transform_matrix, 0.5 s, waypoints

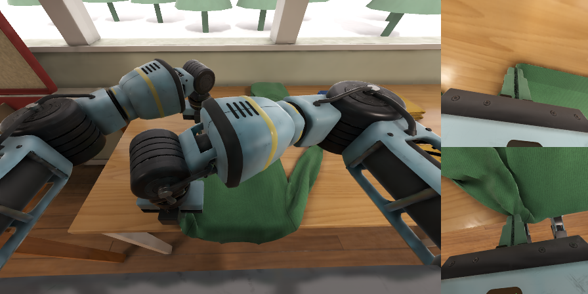R 328 91 52, 0 7 -100, -1 -100 -7, 2. L 632 62 32, 4 6 -100, 0 -100 -6, 4. Base. Head -1 50. Camera 217 -2 422, 65 -2 -76, -2 -100 0
right matrix: 1.000 -0.013 -0.003 0.328 -0.013 -0.997 0.074 0.091 -0.004 -0.074 -0.997 0.052; gripper: 0.002
left matrix: 0.999 0.001 0.042 0.632 -0.002 -0.998 0.060 0.062 0.042 -0.060 -0.997 0.032; gripper: 0.004
base: 0.000 0.000 0.000
head: -0.024 0.866

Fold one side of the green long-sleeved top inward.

right matrix: 1.000 -0.014 -0.003 0.328 -0.013 -0.977 0.211 0.048 -0.006 -0.211 -0.977 0.078; gripper: 0.000
left matrix: 0.992 0.011 0.126 0.632 -0.012 -0.984 0.176 0.041 0.126 -0.176 -0.976 0.046; gripper: 0.003
